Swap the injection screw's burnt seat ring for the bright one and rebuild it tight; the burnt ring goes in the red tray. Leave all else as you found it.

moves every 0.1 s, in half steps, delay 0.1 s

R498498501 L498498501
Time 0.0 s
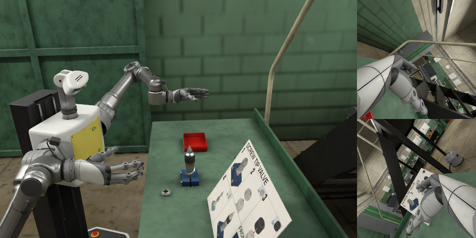C524 R461617444571500571570513430104t509490633i525612635m507613635r489613631e363683399 L529629611586500448448495414104t509510633i525388635m506387635r489387631e435617689

R498496501 L498496501
R498488501e500490500 L498488501e502488499
R496478502e500480500 L498478501e502478499
R496470502e500472500 L496468502e502466499
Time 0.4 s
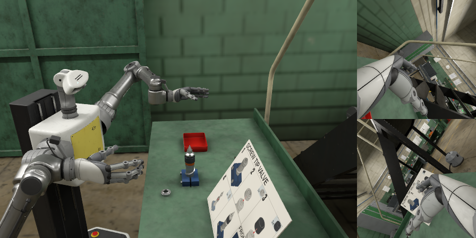C524 R461615444571500571570513430104t509490633i525612635m507613635r489613631e363682399 L529627611586500448448495414104t509510633i525388635m506387635r489387631e435616689

R498462501e500464500 L496462502e502460499
R498452501e502454499 L498452501e502454499
R498446501e503446497 L498446501e502454499
R498444501e503446497 L498446501e500456500
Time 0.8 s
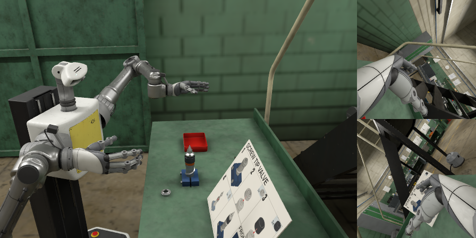C524 R461605444571500571570513430104t509490633i525612635m507613635r489613631e363671399 L529616611586501448448495414104t509510633i525388635m506387635r489387631e435606689

R496450502e502452499 L498450501e502454499
R496454502e500456500 L498454501e501454497
R498458501e500460500 L498458501e501456497
R498458501e502460499 L496458502e502458499
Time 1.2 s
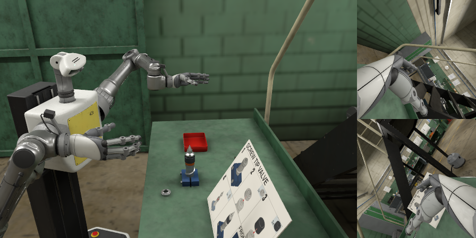C524 R461596444571500571570513430104t509490633i525612635m507613635r489613631e363663399 L529607611586501448448495414104t509510633i525388635m506387635r489387631e435599689

R498456501e502458499 L496454502e502456499
R496454502e500456500 L498454501e502456499
R496456502e500458500 L498458501e504456498
R498456501e500458500 L498458501e502454499
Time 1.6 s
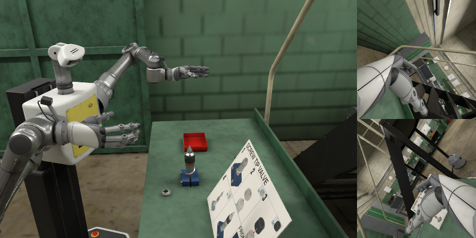C524 R461585444571500571570513430104t509490633i525612635m507613635r489613631e363651399 L529597611586501448448495414104t509510633i525388635m506387635r489387631e435587689

R498456501e500458500 L498456501e501454497
R498458501e500460500 L498458501e502456499
R496456502e502458499 L496456502e502458499
R496456502e502458499 L496456502e502456499
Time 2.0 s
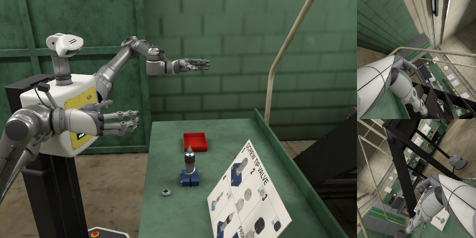C524 R461577444571500571570513430104t509490633i525612635m507613635r489613631e363645399 L529589611586501448448495414104t509510633i525388635m506387635r489387631e435580689

R498458501e500460500 L496458502e502456499
R498458501e500460500 L498458501e504456498
R498456501e500458500 L498456501e502456499
R496454502e502456499 L498454501e502454499
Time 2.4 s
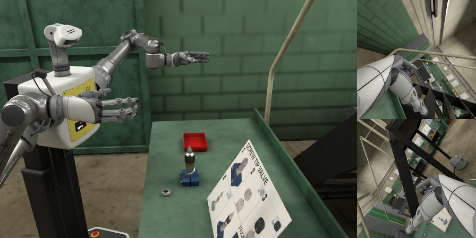C524 R461568444571500571570513430104t509490633i525612635m507613635r489613631e363636399 L529580611586501448448495414104t509510633i525388635m506387635r489387631e435571689

R496456502e500458500 L496454502e502454499
R496460502e499462503 L496460502e504454498
R498468501e498470505 L498468501e505454496
R498478501e499480503 L498478501e503466497
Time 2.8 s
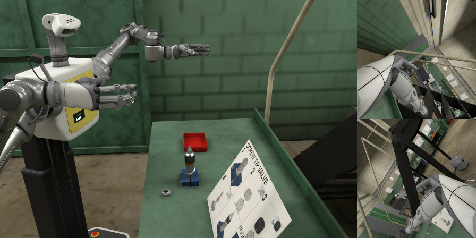C524 R461559444571500571570513430104t509490633i525612635m507613635r489613631e363626399 L529571611586501448448495414104t509510633i525388635m506387635r489387631e435562689

hold
hold
hold
hold
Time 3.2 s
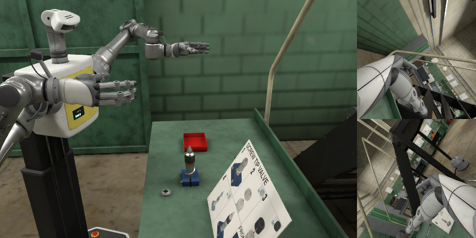C524 R461558444571500571570513430104t509490633i525612635m507613635r489613631e363624399 L529569611586501448448495414104t509510633i525388635m506387635r489387631e435558689

hold
B500506498
B499520493
B498535487
R502492519 L501502517 B498543484
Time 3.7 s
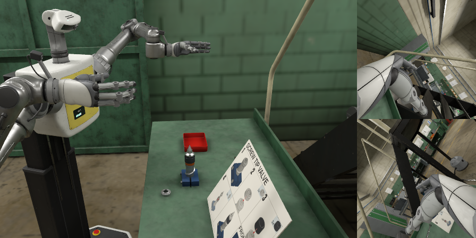C524 R460559445572499570569514429104t509490633i525612635m507613635r489613631e363624403 L531569612585501447447496415104t509510633i525388635m506387635r489387631e437558692

B499542486
B499532489
B499515494
hold
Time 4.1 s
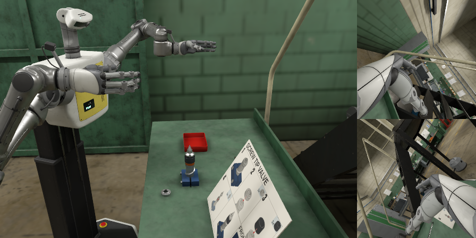C524 R462557463574501567566513426104t509490633i525612635m507613635r489613631e361624420 L539570626583500444444494417104t509510633i525388635m506387635r489387631e447558705

hold
hold
hold
hold
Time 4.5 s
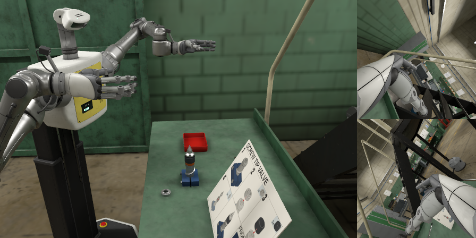C524 R460558457574499567566514426104t509490633i525612635m507613635r489613631e360624420 L537569621583501444444496417104t509510633i525388635m506387635r489387631e448557705

hold
hold
hold
hold
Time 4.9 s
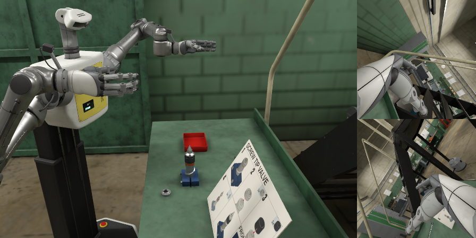C524 R461558460574500567566513426104t509490633i525612635m507613635r489613631e361624420 L538569623583501444444495417104t509510633i525388635m506387635r489387631e448558706

hold
Rr500499500
Rr499481501
Rr499449488
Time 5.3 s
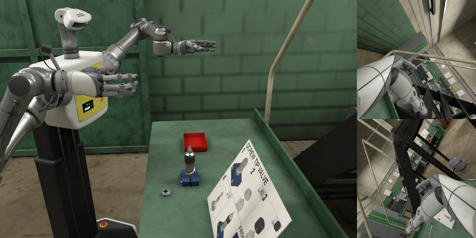C524 R461558459574500567566513426104t509490633i525612635m507613635r489612631e361624420 L538569623583501444444495417104t509510633i525388635m506387635r489387631e448558705

Ri501500500r500434456
Rr501453446
Rr502482458
hold
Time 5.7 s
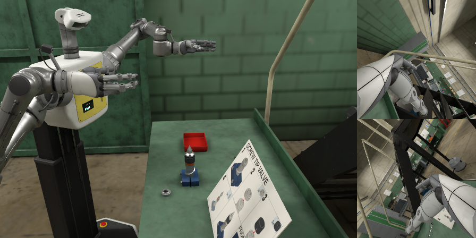C524 R461558459574500567566513426104t509490633i526612635m507613635r488543585e361624420 L538569623583501444444495417104t509510633i525388635m506387635r489387631e448558705

Rr501499493
Rr500501495
Lr500501500
Lr499519501
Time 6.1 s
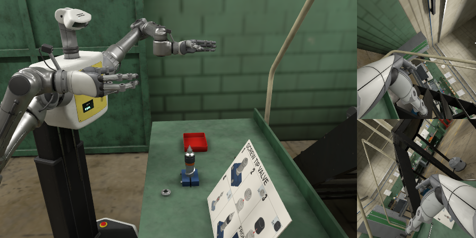C524 R461558459574500567566513426104t509490633i526612635m507613635r489543572e361624420 L538569623583501444444495417104t509510633i525388635m506387635r489387631e448558705

Li501500500r499551488
Lr500566456
Lr501547446
Lr502518458
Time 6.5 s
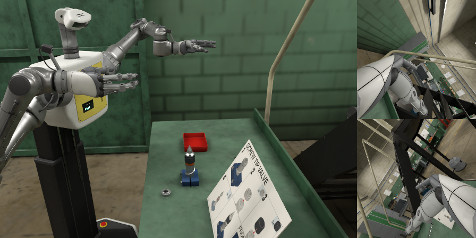C524 R461558459574500567566513426104t509490633i526612635m507613635r489544571e361624420 L538569623583501444444495417104t509510633i526388635m506387635r488450604e448558705

hold
Lr501501493
Lr500499495
L498502505496500502500
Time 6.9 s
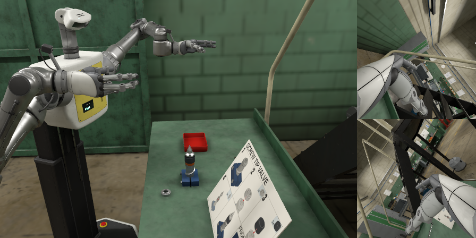C524 R461558459574500567566513426104t509490633i526612635m507613635r489544571e361624420 L538569623583501444444495417104t509510633i526388635m506387635r490458574e448558705

L501512511485498507500
L500526520468494517500
L500540529451490527500
L501554535434484535500e497518508
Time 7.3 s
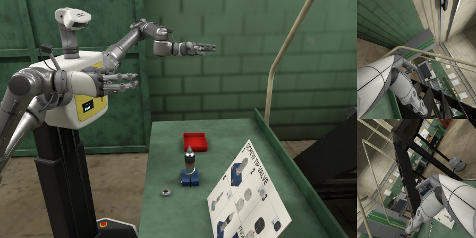C524 R461558459574500567566513426104t509490633i526612635m507613635r489544571e361624420 L538575626585498447449470419104t509510633i526388635m506387635r489456571e447559707

L497566537419476539500e499524512
L489576534406470545500e499526507
L481586526396462552500e498530510
L472588515390454557500e502534508
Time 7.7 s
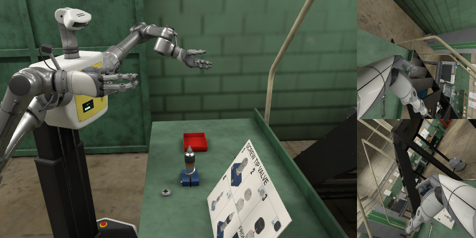C524 R461558459574500567566513426104t509490633i526612635m507613635r489544571e361624420 L537589634594497466478419446104t509510633i526388635m506387635r489456571e446564708

L463584497390446562500e511538506
L455576479392442567500e515538504
L448564464396438572500e517540503
L447546452405440572500e521536497
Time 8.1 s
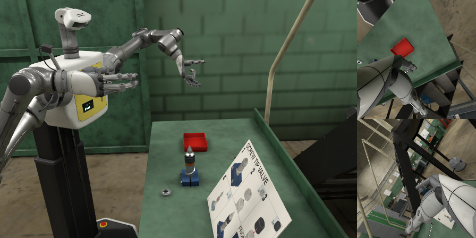C524 R461558459574500567566513426104t509490633i526612635m507613635r489544571e361624420 L528610632594535502532413537104t509510633i526388635m506387635r489456571e449574710

L448528445416444571500e521534497
L453510445430450567500e523532494
L460498450444458561500e523530494
L467492458458468552500e520522495
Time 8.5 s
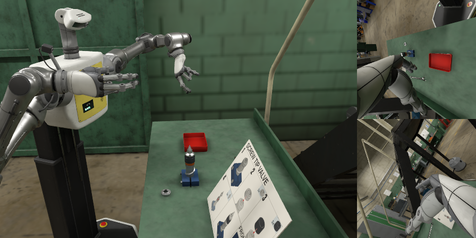C524 R461558459574500567566513426104t509490633i526612635m507613635r489544571e361624420 L517615621567574504539461583104t509510633i526388635m506387635r489456571e452579709

L477490469469478538500e515518495
L485490483482486524500e510512498
L492496493492494510500e505504497
hold
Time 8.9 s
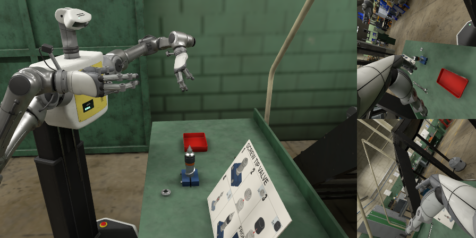C524 R461558459574500567566513426104t509490633i526612635m507613635r489544571e361624420 L513614615545589497531488594104t509510633i526388635m506387635r489456571e456582708

hold
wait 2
L496498502
L495498504
L495498504
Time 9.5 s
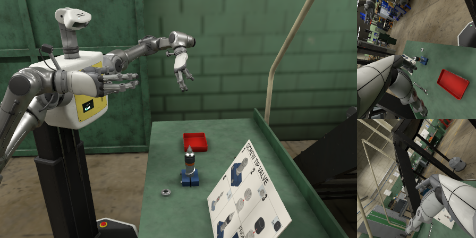C524 R461558459574500567566513426104t509490633i526612635m507613635r489544571e361624420 L512614615545589496531488594104t509510633i526388635m506387635r489456571e456582708

hold
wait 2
R499498503
R502498508504498500500
R508498516513494500500 L496498502
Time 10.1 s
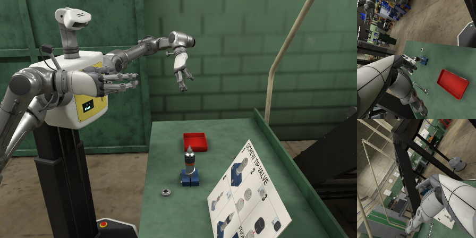C524 R461558460574500567566514427104t509490633i526612635m507613635r489544571e361624420 L512614615545589497531488594104t509510633i526388635m506387635r489456571e455583708

R516498526521490503500
R522498534527486505500
R528496542535482508500
R532496551541480512500e544486491
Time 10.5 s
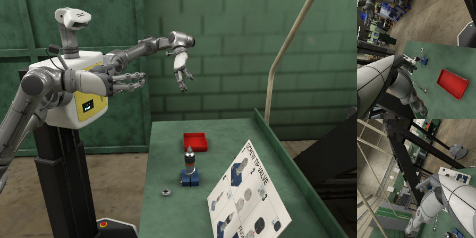C524 R465557466568490572572528436104t509490633i526612635m507613635r489544571e365623419 L512614615546589497531488594104t509510633i526388635m506387635r489456571e455583708

R534496559545478517500e548482489
R537498567551476521500e553482491
R540500574556474525500e561478494
R541504580557472533500e566474494
